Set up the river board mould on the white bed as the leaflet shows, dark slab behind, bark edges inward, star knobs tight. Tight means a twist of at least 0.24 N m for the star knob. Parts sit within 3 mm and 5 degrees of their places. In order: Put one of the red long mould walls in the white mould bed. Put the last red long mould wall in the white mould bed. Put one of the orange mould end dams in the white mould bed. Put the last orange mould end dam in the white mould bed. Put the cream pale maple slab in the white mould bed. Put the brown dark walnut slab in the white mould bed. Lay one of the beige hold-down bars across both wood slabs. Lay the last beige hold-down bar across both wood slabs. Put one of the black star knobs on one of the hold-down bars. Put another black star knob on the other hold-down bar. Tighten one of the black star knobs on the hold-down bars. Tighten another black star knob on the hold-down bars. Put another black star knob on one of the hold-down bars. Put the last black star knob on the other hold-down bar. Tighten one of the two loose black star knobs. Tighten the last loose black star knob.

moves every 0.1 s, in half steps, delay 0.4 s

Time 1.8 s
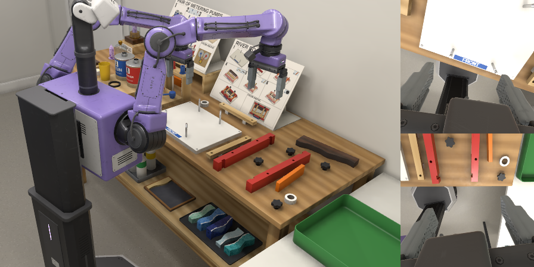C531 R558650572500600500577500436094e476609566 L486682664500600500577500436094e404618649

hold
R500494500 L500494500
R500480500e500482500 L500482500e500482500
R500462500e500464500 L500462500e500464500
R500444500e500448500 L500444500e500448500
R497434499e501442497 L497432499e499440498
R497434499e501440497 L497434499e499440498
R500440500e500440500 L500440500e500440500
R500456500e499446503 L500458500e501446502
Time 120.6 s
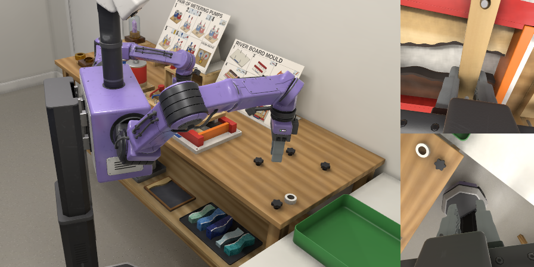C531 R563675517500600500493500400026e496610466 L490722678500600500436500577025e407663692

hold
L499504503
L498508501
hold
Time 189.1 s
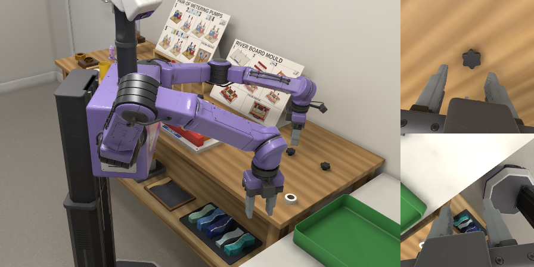C531 R548694477500600500402500478046e473605462 L600720615500600500517500599055e525668654

L495564504500502500500
L498566501
L500558500
L500540500
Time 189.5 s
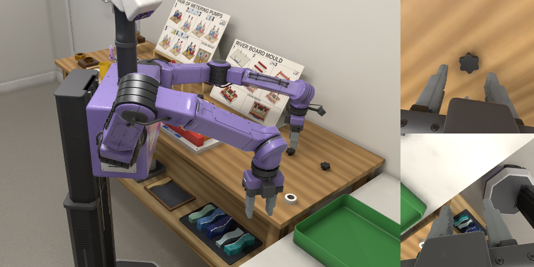C531 R548694477500600500402500478046e473605462 L599724617500600501517499598055e525669655

hold
hold
hold
hold
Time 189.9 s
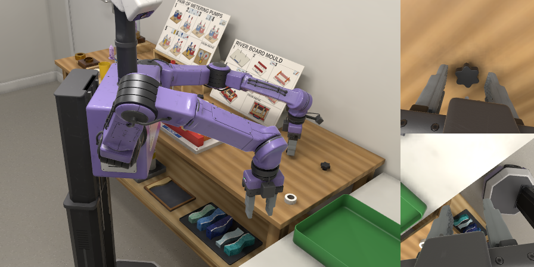C531 R548694477500600500402500478046e473605462 L599734617500600501518499598055e524673655

L500500500500500500460
L500500500500500500460
L500500500500500500460
L500500500500500500490
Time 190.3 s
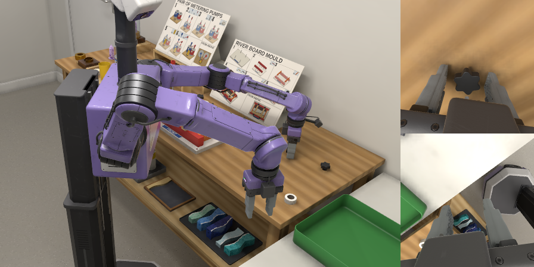C531 R548694477500600500402500478046e473605462 L599736617500600501518499598055e524674654

L496496502500500500490
L481480511500496500490e488498527
L460460524500492500500e474490555
L432432538500488500500
L409410552498484501500
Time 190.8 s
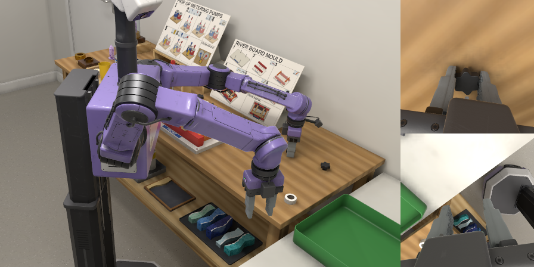C531 R548694477500600500402500478046e473605462 L599737617500600501518499598033e524674654

L393396559499482503500
L386390564499480503500
L382388564499478503500e412452594
L382386564500478504500
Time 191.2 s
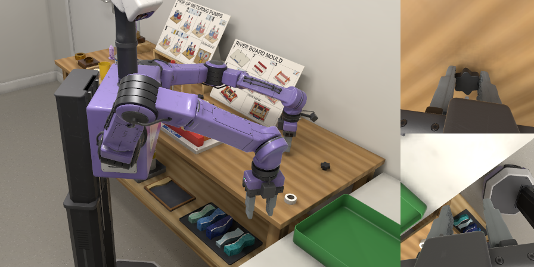C531 R548694477500600500402500478046e473605462 L593730621501600501514499599033e521672661

L382388564502478504500
L387392562502480504500
L403410553501482502500
L424428541499486503500
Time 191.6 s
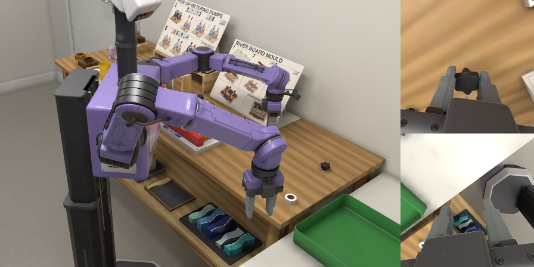C531 R548694477500600500402500478046e473605462 L576714630502600500504500600033e509664677

L452454525
L475476513
hold
hold
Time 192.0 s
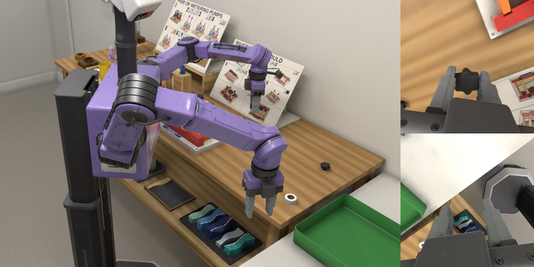C531 R548694477500600500402500478046e473605462 L560698639501600500493500600033e495658688

hold
hold
B500500502
B500500508
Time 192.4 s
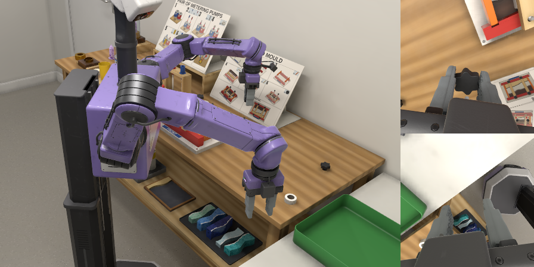C531 R548694477500600500402500478046e472605462 L556694641500600500491500600033e490657691

B500500518
B500500529
R502498504 L498500505 B500500539
B500500548
B500500556
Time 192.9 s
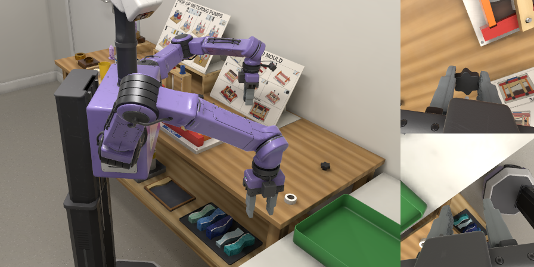C531 R549694478500600500403500477046e473605463 L554694643500600500489500599033e489657691

R501500502 B500500563
B500500570
B500500575
R499500503 L498500501 B500500580
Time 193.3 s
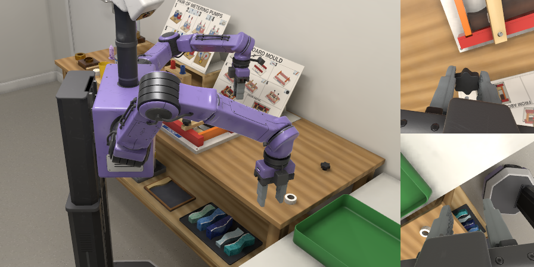C531 R559694492500600500406500466046e484605467 L544694656500600500478500598033e475657696

B500500583
B500500585
L498498501 B500500586
B500500586
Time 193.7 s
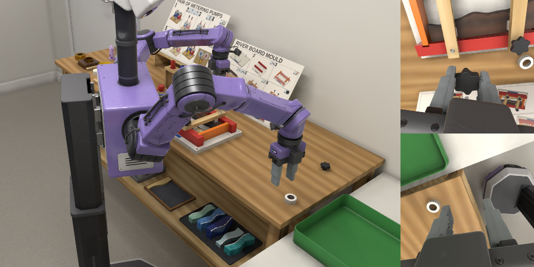C531 R571694518500600500415500447046e502605478 L524694676500600500459500591033e449657700

B500500584
B500500581
B500500577
B500500573
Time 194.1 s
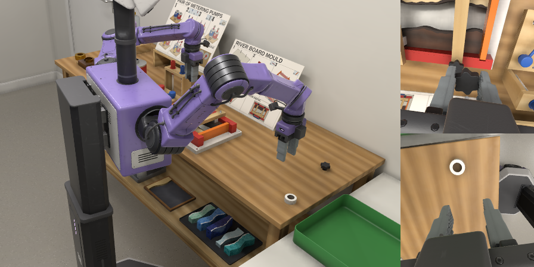C531 R578694552500600500430500428046e521605496 L494694693500600500438500578033e416657699

B500500566
B500500559
R501500497 L502500499501500502500 B500500551
B500500542
